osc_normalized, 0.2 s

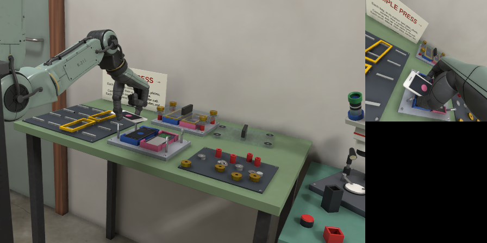R 489 -63 94, 0 1 -100, 92 -40 0, 35, tips 19 19 149, 19 92 150, 8 53 84, -14 50 74. Camera -491 -542 431, 91 27 -31, 31 -95 8

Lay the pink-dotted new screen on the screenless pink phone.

[0.000, -0.076, 0.002, -0.009, -0.007, -0.211, 0.66, 0.000, 0.000, 0.000, 0.000, 0.000, 0.000, 0.000, 0.000, 0.000, 0.000, 0.000, 0.000]
